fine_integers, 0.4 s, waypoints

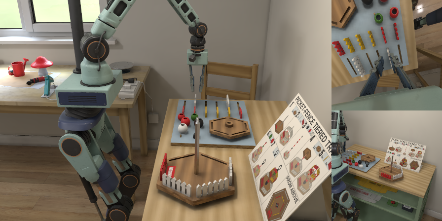R 449 213 126, 0 1 -100, -100 2 0, 24. Base. Camera 446 -1336 701, -9 91 -41, 100 9 -2
44931,21252,12637,-21956,22391,33,2429,0,0,0

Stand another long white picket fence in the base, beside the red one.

44296,24638,10322,-21922,22348,97,2427,-20,7,-5
